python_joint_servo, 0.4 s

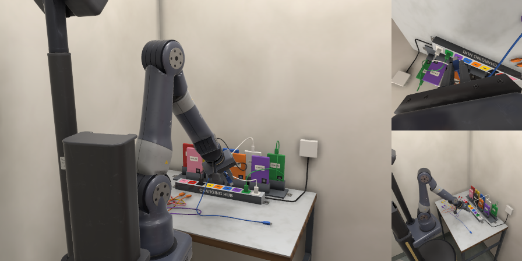R joints 23 18 123 -38 -2 -9, 447 -158 116, 61 -23 -76, -27 84 -47, 15. Torso joints 494. Base. Camera -804 -391 590, 94 27 -22, 27 -96 -1
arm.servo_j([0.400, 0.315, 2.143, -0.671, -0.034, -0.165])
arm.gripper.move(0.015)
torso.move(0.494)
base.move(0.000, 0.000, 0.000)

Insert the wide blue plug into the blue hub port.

arm.servo_j([0.373, 0.361, 2.119, -0.784, -0.162, 0.294])
arm.gripper.move(0.000)
